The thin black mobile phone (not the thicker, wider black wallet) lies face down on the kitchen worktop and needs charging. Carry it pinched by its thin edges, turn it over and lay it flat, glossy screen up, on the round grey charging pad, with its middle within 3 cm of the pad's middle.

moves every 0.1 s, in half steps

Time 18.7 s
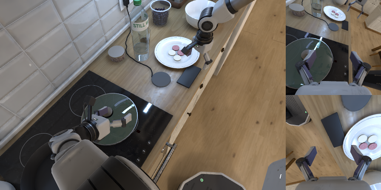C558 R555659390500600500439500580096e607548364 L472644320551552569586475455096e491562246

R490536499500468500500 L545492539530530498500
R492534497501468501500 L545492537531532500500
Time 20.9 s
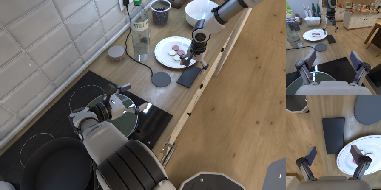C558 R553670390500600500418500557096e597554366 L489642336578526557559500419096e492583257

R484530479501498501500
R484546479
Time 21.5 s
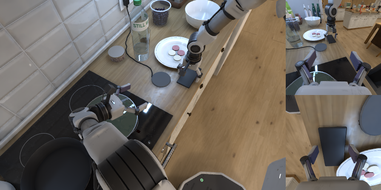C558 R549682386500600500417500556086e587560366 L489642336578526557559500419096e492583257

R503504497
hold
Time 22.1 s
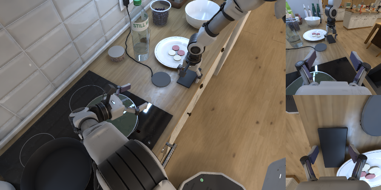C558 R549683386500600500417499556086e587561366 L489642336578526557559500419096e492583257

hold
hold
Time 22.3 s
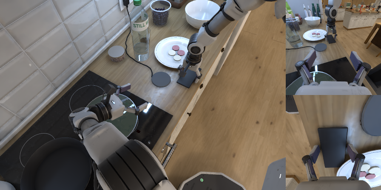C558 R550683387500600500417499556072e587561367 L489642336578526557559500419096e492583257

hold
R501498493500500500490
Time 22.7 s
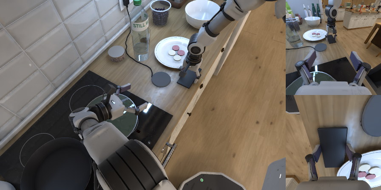C558 R550683385500600500417500556071e587560366 L489642336578526557559500419096e492583257

R497460446499502501500
R487438445497504503500
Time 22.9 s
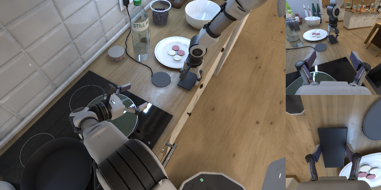C558 R549680380499600500417499556071e586557364 L489642336578526557559500419096e492583257

R467422448494510506500
R447422448492514506500
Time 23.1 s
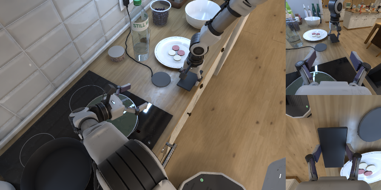C558 R547673376498600499419499559071e586551360 L489642336578526557559500419096e492583257

R428432445489516509500
R418444441487516510500
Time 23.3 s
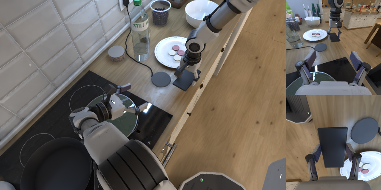C558 R540666371496600496423499563071e582546353 L489642336578526557559500419096e492583257

R412452438489516511500
R411454439489516511500
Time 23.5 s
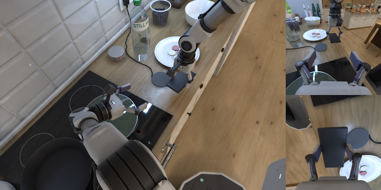C558 R532662365493600493426499567071e576543346 L489642336578526557559500419096e492583257

R412454438489516511500
R412454438489516511500
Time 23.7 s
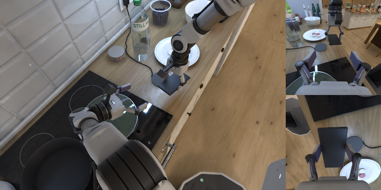C558 R523658359490599491430499571071e570541339 L489642336578526557559500419096e493583257

R412454438489516511500
R414452439489516511500
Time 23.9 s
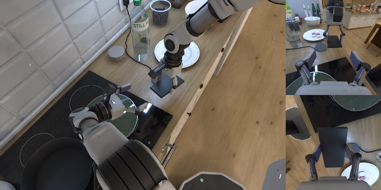C558 R515654353486598489434499575071e565540331 L489642336578526557559500419096e493583257

R418450441489514511500
R426450447490512510500
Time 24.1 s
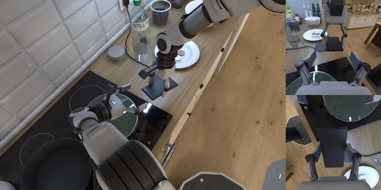C558 R507650348483598487438500579071e562539324 L489642336578526557559500419096e493583257

R440458455
R457468466
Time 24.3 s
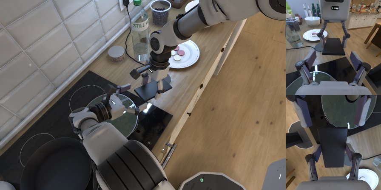C558 R500645344480597485440500580071e559538319 L489642336578526557559500419096e493583257

R477480480
hold
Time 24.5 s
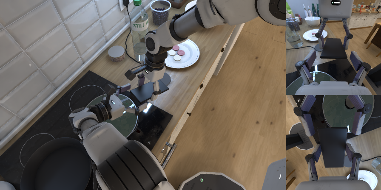C558 R497644341480597485440500580071e558538316 L489642335578526557559500419096e493583257

hold
hold
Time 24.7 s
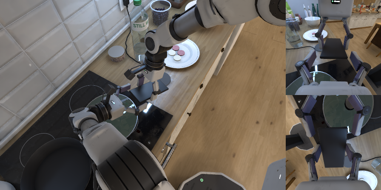C558 R497643341480597484440501580071e558538316 L489642336578526557559500419096e493583257

hold
L504496496
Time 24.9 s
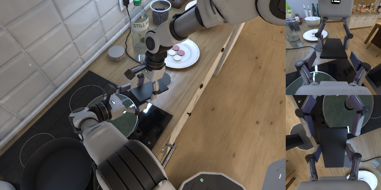C558 R497643341480597484440501580071e558538316 L489642336578526557559500419096e493583257

L507496496501498499464
hold
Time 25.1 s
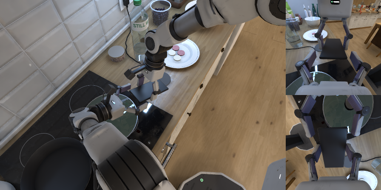C558 R497643341480597484440501580071e558538316 L489642335578525557559500420092e493582258

hold
hold
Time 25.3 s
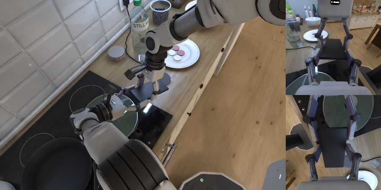C558 R497643341480597484440501580071e558538316 L490642336578525558560500420071e493582258

R499498499501500501525
hold
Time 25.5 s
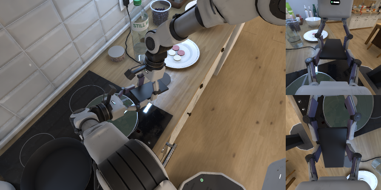C558 R497643341479597484440500580073e558538316 L490642336577525558560500420071e493582258

hold
R503498497 L503496497
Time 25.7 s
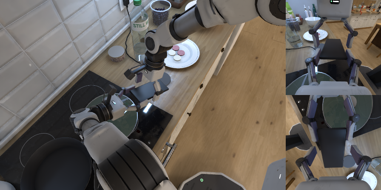C558 R497643341479597485440500580096e558538316 L490642336578525558560500420071e493582258

L503496497496498496500
L503496497474492480500
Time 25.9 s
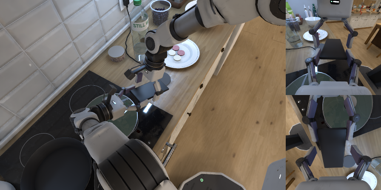C558 R497643341479597485440500580096e558538316 L490642336578525558560499420071e493582258

L501498496450484462500
L501498496428476445500
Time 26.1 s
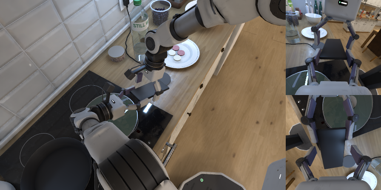C558 R497643341479597485440500580096e558538316 L490642336578526558563480425071e493582258

L501498496414472434500
R503498497 L503496497406470430500
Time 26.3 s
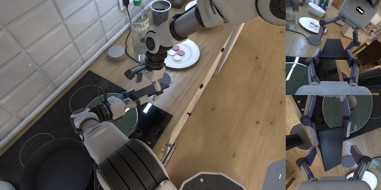C558 R497643341479597485440500580096e558538316 L490642335578525558561447441071e493582258

L503496497406468430500
R503498497499500499500 L501496499405468428500
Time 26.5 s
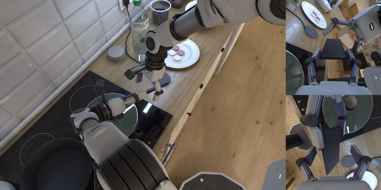C558 R497643341479597485440500580096e558538316 L490642335578526558550419469071e493582258

L501498499405468428500
R501498499 L503498497405470428500
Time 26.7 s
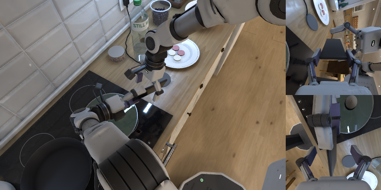C558 R497643341480597484440501580096e558538316 L490642336578526558530405502071e493582258

L501498496405468428500
L501496496405468428500
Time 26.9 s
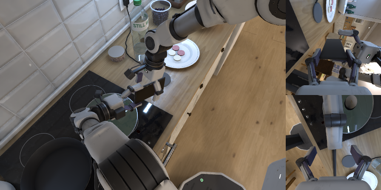C558 R497643342480597484440501580096e558538317 L490642336578526557505407536071e493582258

R503498497 L501496496408468428500
L503496497408470428500
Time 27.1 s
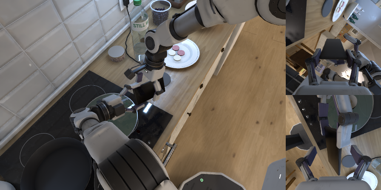C558 R497643342480597484440501580096e558538317 L490642335578526558479424562071e493582258

L503498497406470430500
L501498499411470434500
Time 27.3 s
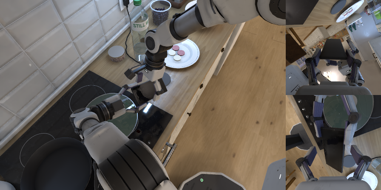C558 R497643342480597484440501580096e558538317 L490642335578526557457455578071e493582258

L501498499419472439500
L503496497449482461500
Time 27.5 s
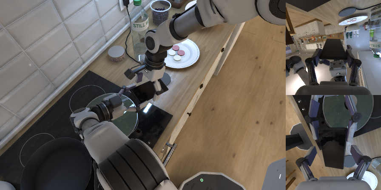C558 R497643342480597484440501580096e558538317 L490642336578526558443488582071e493582258

L501498496479492482500
hold
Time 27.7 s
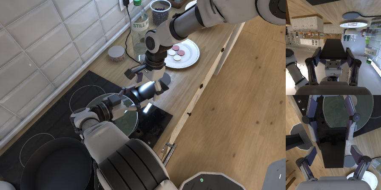C558 R497643342480597484440501580096e558538317 L490642336578526558440501580071e493582258

hold
L503496497
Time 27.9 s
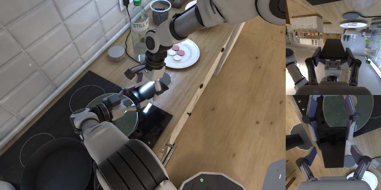C558 R497643342480597484440501580096e558538317 L490642335578525558440501580071e493582258

R503496497501500499490
R506496497503498497500
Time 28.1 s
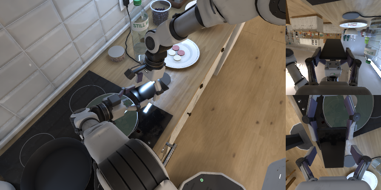C558 R498643342480597484440501580096e558538317 L490642336577525558440501580071e493582258

R506496497
hold
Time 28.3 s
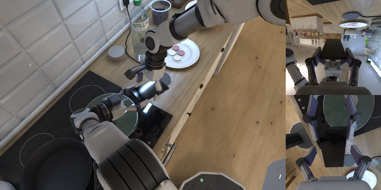C558 R498643342481597485440501580096e558538316 L490642335578525558440501580071e493582258

hold
hold
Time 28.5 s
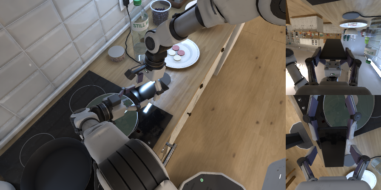C558 R498643342481597485440501580087e558538316 L490642336578525558440501580071e493582258

R503498497500500500466
hold
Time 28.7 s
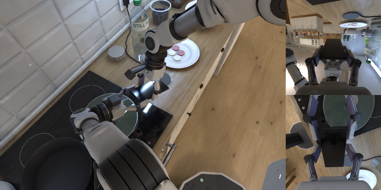C558 R498643342481597485440501580072e558538316 L490642336578525558440501580071e493582258

hold
hold
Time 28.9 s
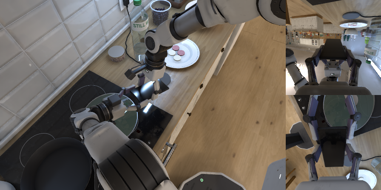C558 R498643342481597485440501580071e558538316 L490642335578525558440501580071e493582258

hold
L500498497500500500525
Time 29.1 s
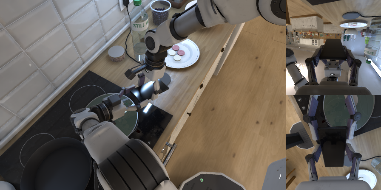C558 R498643342481597485440501580071e558538316 L490642335578525558440501580072e493582258

hold
hold
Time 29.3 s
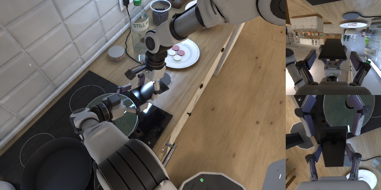C558 R498643342481597485440501580071e558538316 L490642336578526558440501580096e493582258

L503498497
R510500504
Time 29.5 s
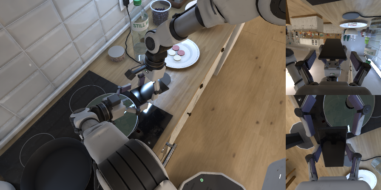C558 R498643342481597485440501580071e558538316 L490642336578525558440501580096e493582258

R526504517
R541512532500502497500
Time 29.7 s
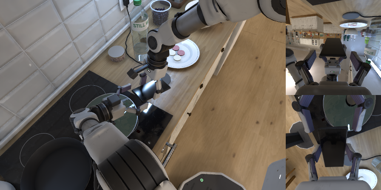C558 R501644344481597485440501580071e559538318 L490642335578525558440501580096e493582258

R548520548501510496500
R547530563504518490500
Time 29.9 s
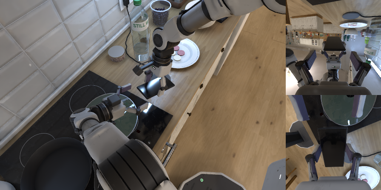C558 R506646349482597485443502582071e562538323 L490642336578525558440501580096e493582258

R537540579507526487500
R526550590508532486500
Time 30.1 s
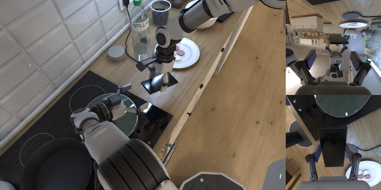C558 R509651357485598488450503587071e564540330 L490642336577526558440501580096e493582258

R516554595510534484500
R512558596510534484500
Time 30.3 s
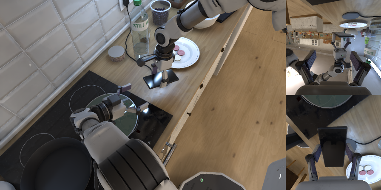C558 R510656367489599491461504592071e564545337 L490642336577526558440501580096e493582258

R509558593510534484500
R507564583511532486500
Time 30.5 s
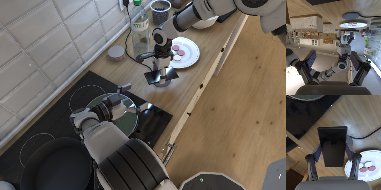C558 R511662376494600495471503596071e562552343 L490642336577526558440501580096e493582258

R507570566510530487500
R504572547510526490500
